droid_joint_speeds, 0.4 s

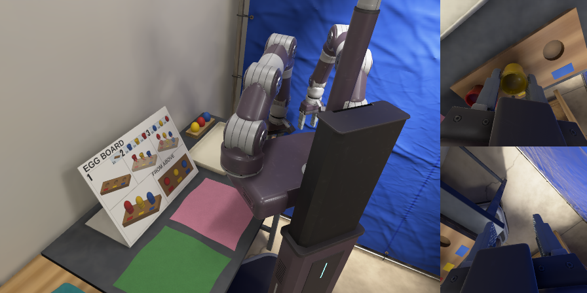R joints 25 31 36 88 0 25 -26, 409 -353 70, -1 1 -100, 1 -100 -1, 62. L joints -49 41 21 95 0 23 45, 326 -113 68, 0 -1 -100, -7 -100 1, 43. Torso joints 738. Base. Camera -586 575 864, 73 -35 -59, -40 -92 5

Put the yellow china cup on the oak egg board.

[0.00, 0.00, 0.00, 0.00, 0.00, 0.00, 0.00, 0.34, -0.04, -0.01, 0.04, 0.04, 0.00, -0.08, 0.04, 0.63, 0.000, 0.000, 0.000, 0.000]
